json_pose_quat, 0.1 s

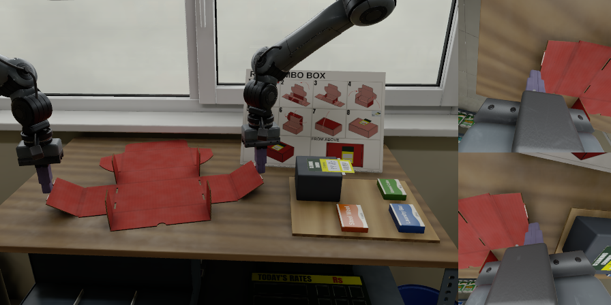R 376 -275 53, -1 -1 -100, 1 -100 1, 0. L 368 282 54, 0 2 -100, 1 -100 -2, 0. Base. Camera -638 -25 561, 90 -15 -41, -16 -99 -1
{"right": {"position": [0.376, -0.275, 0.053], "rotation": [0.007, 1.000, 0.006, -0.003], "gripper": 0.000}, "left": {"position": [0.368, 0.282, 0.054], "rotation": [0.008, -1.000, -0.006, 0.000], "gripper": 0.000}, "base": [0.000, 0.000, 0.000]}

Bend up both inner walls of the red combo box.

{"right": {"position": [0.377, -0.274, 0.056], "rotation": [-0.002, 1.000, 0.007, -0.002]}, "left": {"position": [0.368, 0.282, 0.056], "rotation": [-0.001, -1.000, -0.006, -0.001]}}
